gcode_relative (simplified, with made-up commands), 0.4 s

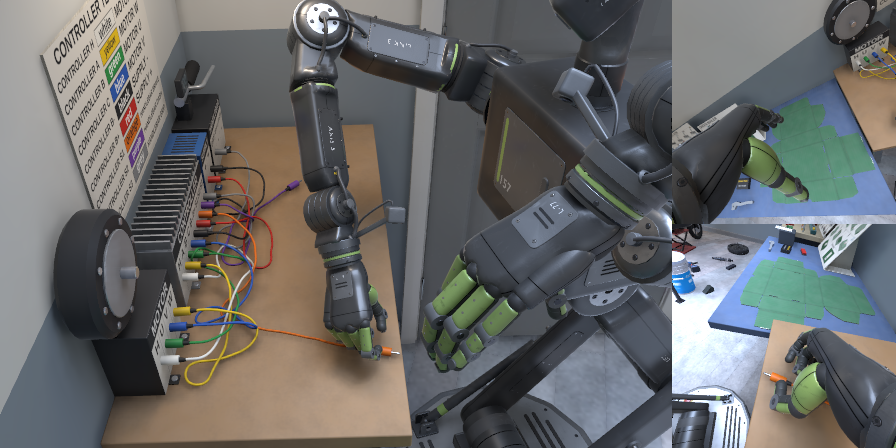R 332 56 888, -39 18 -90, 44 90 -1, 16, tips 17 25 106, 17 69 108, 6 43 74, -10 41 66, -22 39 59. L 329 336 1232, 0 0 -100, -100 0 0, 96, tips 15 12 123, 21 -106 124, 4 -106 125, -13 -107 122, -28 -104 102. Base. Camera 548 653 1634, -19 -76 -63, -97 26 -2

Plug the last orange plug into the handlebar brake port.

T1 G91 G1 X0.3 Y0.4 Z-7.4 A0.0 B0.0 C-0.6 S16.6
T2 G91 G1 X0.3 Y-0.5 Z0.0
